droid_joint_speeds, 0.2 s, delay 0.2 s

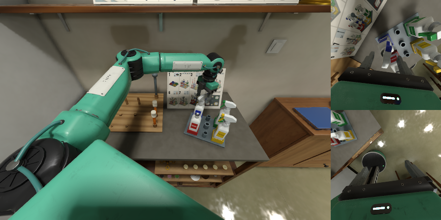R joints -8 130 25 112 131 -87 33, 451 -367 1293, 0 0 -100, 0 -100 0, 110. L joints 96 22 -96 77 -84 87 -159, 681 93 1065, 0 0 -100, -56 -83 0, 67. Torso joints 695. Base. Head 29 46. Camera 126 38 1487, 61 34 -72, 49 -87 0

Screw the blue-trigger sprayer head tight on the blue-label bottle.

[0.00, 0.00, 0.00, 0.00, 0.00, 0.00, 0.00, 0.00, 0.02, -0.01, -0.04, -0.02, 0.03, -0.01, 2.21, 0.15, 0.000, 0.000, 0.000, 0.00, 0.00, 0.00]
